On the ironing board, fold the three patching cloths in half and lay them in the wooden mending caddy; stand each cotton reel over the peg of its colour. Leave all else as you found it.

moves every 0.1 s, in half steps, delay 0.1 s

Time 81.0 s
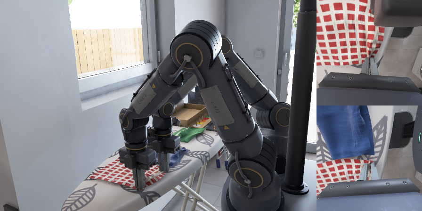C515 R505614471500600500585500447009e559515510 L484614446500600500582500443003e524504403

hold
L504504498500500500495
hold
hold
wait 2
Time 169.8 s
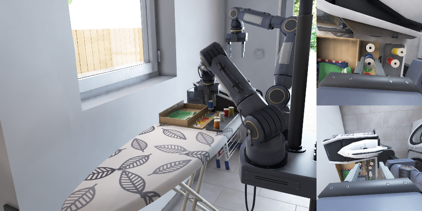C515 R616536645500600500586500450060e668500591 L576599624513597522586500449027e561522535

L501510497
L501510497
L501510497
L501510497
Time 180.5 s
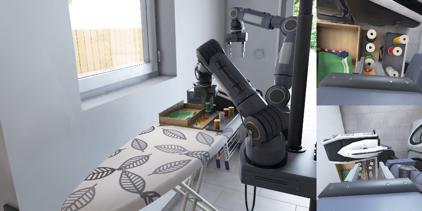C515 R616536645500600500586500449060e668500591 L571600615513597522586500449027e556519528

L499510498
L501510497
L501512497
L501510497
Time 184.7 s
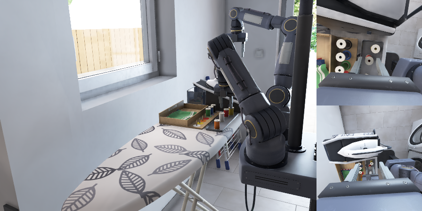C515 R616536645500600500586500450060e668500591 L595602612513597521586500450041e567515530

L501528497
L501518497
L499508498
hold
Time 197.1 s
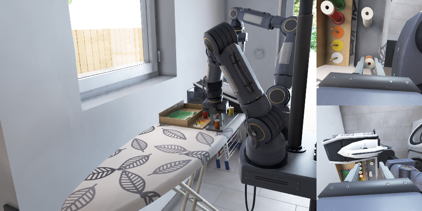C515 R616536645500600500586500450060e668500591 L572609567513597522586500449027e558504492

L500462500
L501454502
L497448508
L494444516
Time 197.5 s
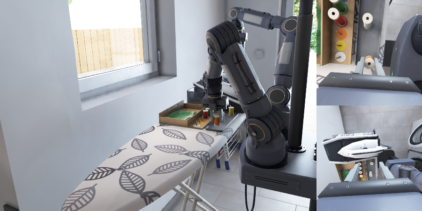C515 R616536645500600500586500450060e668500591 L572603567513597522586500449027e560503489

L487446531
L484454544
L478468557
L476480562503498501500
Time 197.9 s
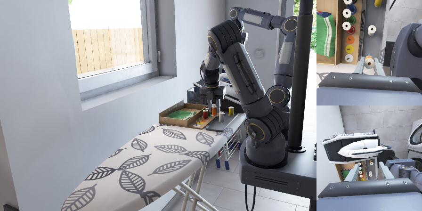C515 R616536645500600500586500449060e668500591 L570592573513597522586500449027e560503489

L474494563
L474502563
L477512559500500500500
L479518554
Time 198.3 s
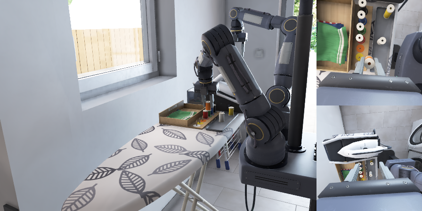C515 R616536645500600500586500450060e668500591 L565590587513597522586500450027e556506500

L483526542
L487528531
L493530518
L497524508
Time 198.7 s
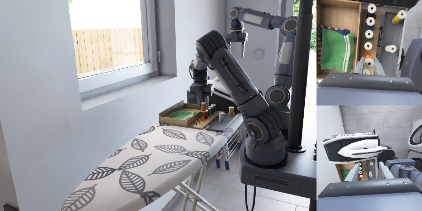C515 R616536645500600500586500450060e668500591 L561595596513597522586500450027e553511510

L498514501
hold
hold
hold
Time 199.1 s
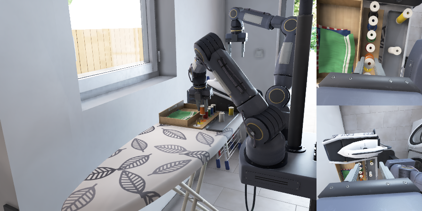C515 R616536645500600500586500450060e668500591 L560599598513597522586500450027e552513512

L503500497
L503504497
L501508497502502499500
L501512497
L500512496
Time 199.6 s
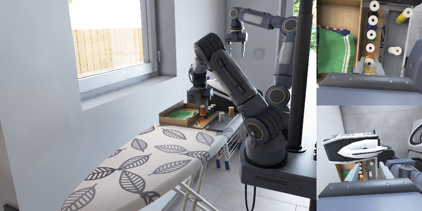C515 R616536645500600500586500450060e668500591 L560600598513597523586500449027e552513512

L500510496
L501510497
L501512497
L501512497
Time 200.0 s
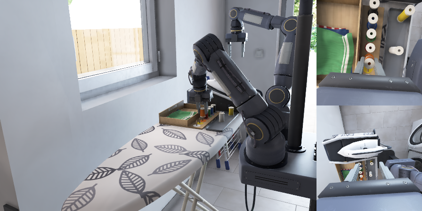C515 R616536645500600500586500450060e668500591 L560602598513596523586500449027e551514512

L499510498
L499510498
L501510497
L501510497
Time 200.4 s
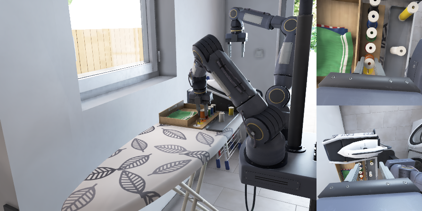C515 R616536645500600500586500450060e668500591 L560605598513596523586500449027e551514513

L501510497
L501512497
L501508497
hold
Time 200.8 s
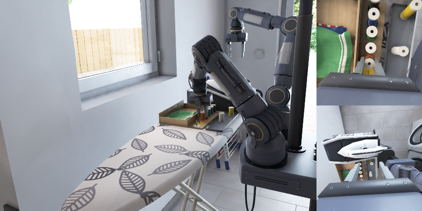C515 R616536645500600500586500450060e668500591 L560607598513596523586500449027e550515514

hold
L501500497498500501514
hold
L501498497
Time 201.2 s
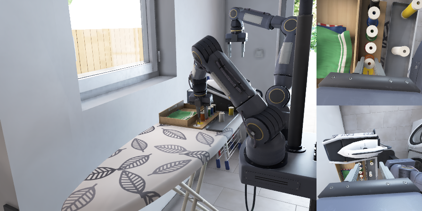C515 R616536645500600500586500450060e668500591 L560608598513597522586500449027e550515515

L500496496
L501486497
L501476497
L501460497
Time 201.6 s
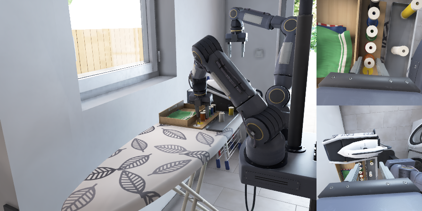C515 R616536645500600500586500450060e668500591 L560606598513597522586500449041e551515514

L499454498
L501466497
L501488497
hold
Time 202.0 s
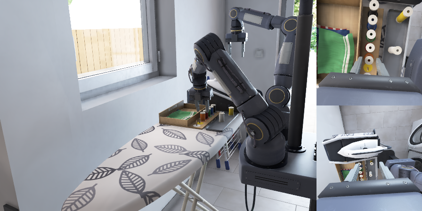C515 R616536645500600500586500450060e668500591 L560600597513597522586500449041e552513512

hold
L514486503
L529474512
L545470520
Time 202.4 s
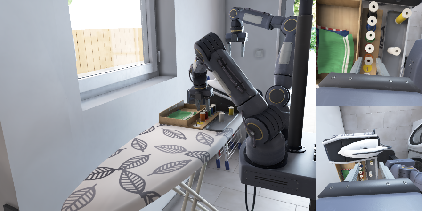C515 R616536645500600500586500450060e668500591 L562598598513597522586500449041e552513512

L553478523
L564482528
L567484530
L571488531
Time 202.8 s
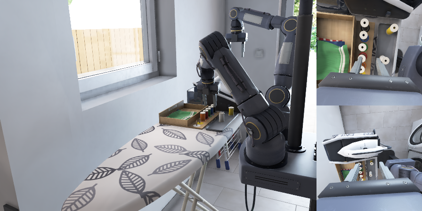C515 R616536645500600500586500450060e668500591 L573594604513597522586500449041e557512516

L572490533
L575494534
L575498534
L572504533
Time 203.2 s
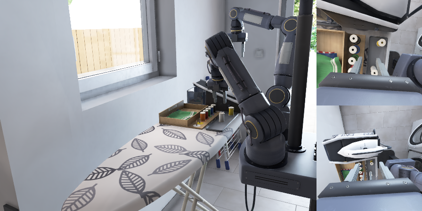C515 R616536645500600500586500450060e668500591 L588592611513597522586500449041e564512524

L569512530
L558524525
L547534519
L529544512502498499500
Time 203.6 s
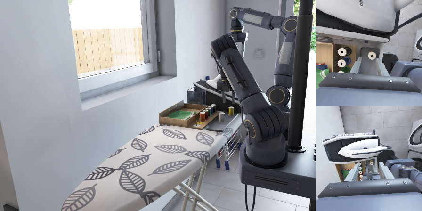C515 R616536645500600500586500450060e668500591 L601596618513597522586500449041e571515532

L512546504
L504544498
L501534497
L501526497
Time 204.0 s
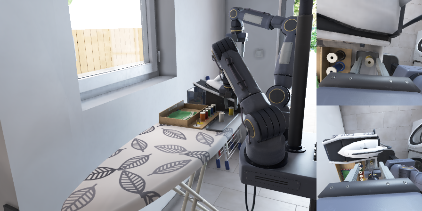C515 R616536645500600500586500450060e668500591 L603605619513597522586500450041e573518537

L501520497
L501510497
hold
hold
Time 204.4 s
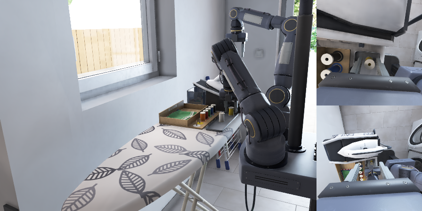C515 R616536645500600500586500450060e668500591 L604609619513597522586500450041e573519538

L498498496500500500497
hold
L501498497
hold
L501498497500500500497
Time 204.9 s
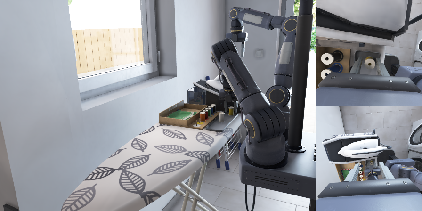C515 R616536645500600500586500450060e668500591 L603609619513597522586500450038e573519538

hold
L501498497500500500497
hold
L501498497500500500497
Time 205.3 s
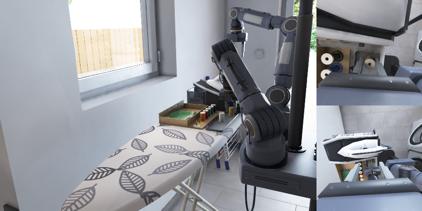C515 R616536645500600500586500450060e668500591 L603609619513597522586500450032e573519538

hold
L501500497500500500497
hold
L501500497500500500497
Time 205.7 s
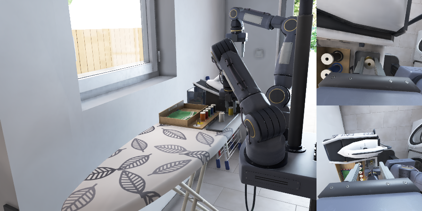C515 R616536645500600500586500450060e668500591 L603609619513597522586500450027e573519538

hold
hold
L501500497500500500497
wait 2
L501490497
L500478496
L498464496
L496458495
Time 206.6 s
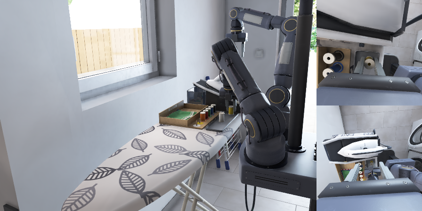C515 R616536645500600500586500450060e668500591 L603606619513597522586500450027e573518538

L488452492
L481448486
L469450478
L457460470
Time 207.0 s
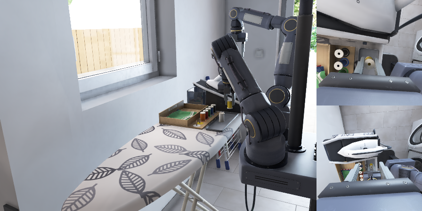C515 R616536645500600500586500450060e668500591 L601597617513597522586500450027e572515533

L447468466
L441474462
L437484459500502500500
L434488456
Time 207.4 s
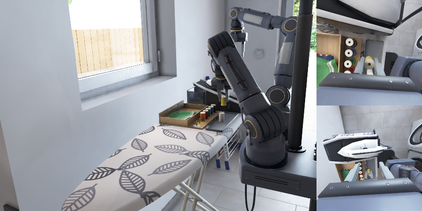C515 R616536645500600500586500450060e668500591 L590590610513597522586500450027e567512525

L434494456
L434496456
L434502456
L437504457
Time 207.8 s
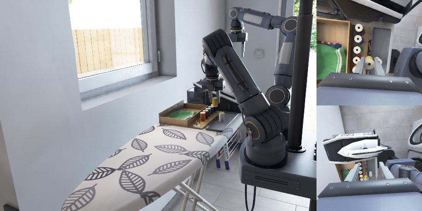C515 R616536645500600500586500450060e668500591 L576590602513597522586500449027e560510516

L439510458
L443512461
L449514467
L453516470
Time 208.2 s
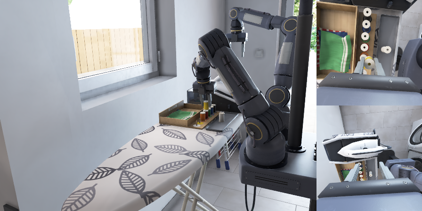C515 R616536645500600500586500450060e668500591 L563592594514597522586500449027e555509508

L461522473
L469524478
L480524484
L489520489
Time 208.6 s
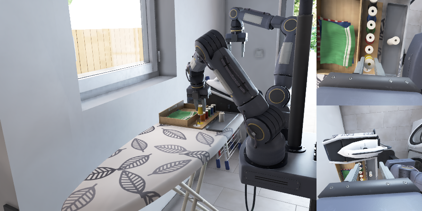C515 R616536645500600500586500449060e668500591 L556597590513597522586500449027e552510504

L496512495
hold
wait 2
L503500497
L504506498503500501500
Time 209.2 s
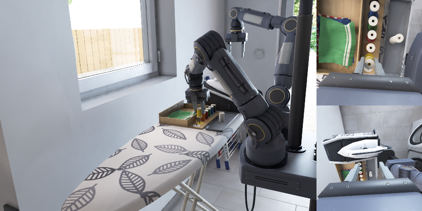C515 R616536645500600500586500450060e668500591 L555599589513597522586500449027e551511504

L504510498
L503510497
L501510497
L501510497
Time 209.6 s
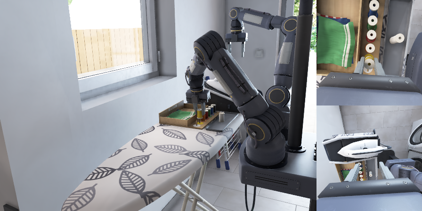C515 R616536645500600500586500450060e668500591 L555601589513596523586501449027e551511505

L501512497
L501510497
L501510497
L499510498
